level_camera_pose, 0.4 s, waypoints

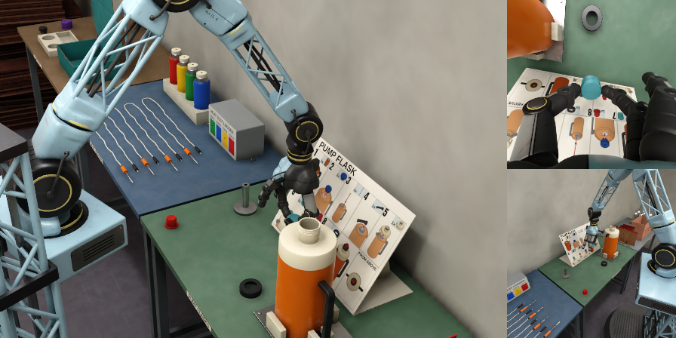R 129 1032 1404, -2 100 3, -61 -3 79, 34, tips 0 -30 176, 30 96 176, 0 27 178, -30 102 174. Camera 1957, 1 54 84, 100 -2 0
R532758601498600503439497579034t500500500i500500500m500500500r500500500

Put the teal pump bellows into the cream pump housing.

R533730598499600503446497584020t500508498m500487497r500506496
